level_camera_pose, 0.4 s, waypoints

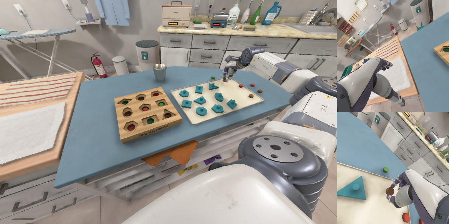R 390 405 684, 0 100 0, -5 0 100, 10, tips 15 30 124, 15 66 125, 6 44 68, -10 40 60, -21 39 54. L -438 139 203, 0 100 0, 54 0 -84, 96, tips 15 12 123, 21 -106 124, 4 -106 125, -13 -107 122, -28 -104 102. Base. Camera 1392, 0 73 68, 100 0 0
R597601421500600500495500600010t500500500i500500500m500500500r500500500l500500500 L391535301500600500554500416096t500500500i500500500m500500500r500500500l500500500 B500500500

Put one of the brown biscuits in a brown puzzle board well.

R578591414500600500489500599000t501509498i501492498m500500496r500501497l500501498 L390535301
